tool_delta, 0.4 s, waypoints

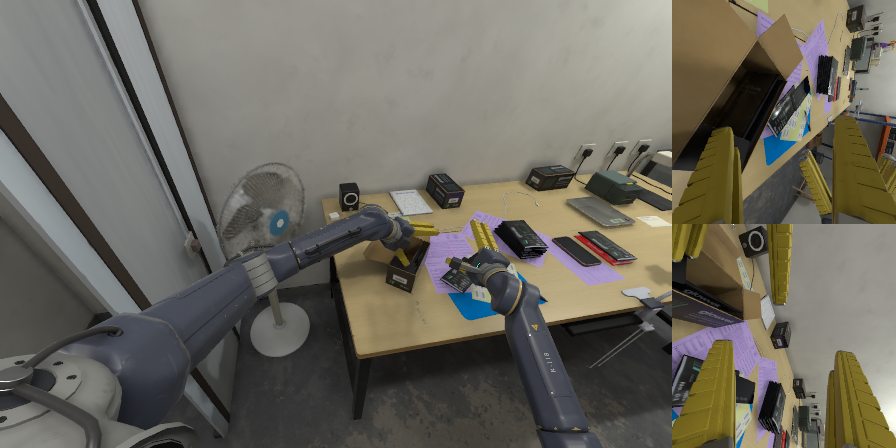R 385 539 597, -4 18 98, 33 -93 18, 110. L 275 597 641, 74 62 26, 58 -79 20, 110. Camera 747, 0 62 79, 100 0 0

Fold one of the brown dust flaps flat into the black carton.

R500500500 L522524519500500500500
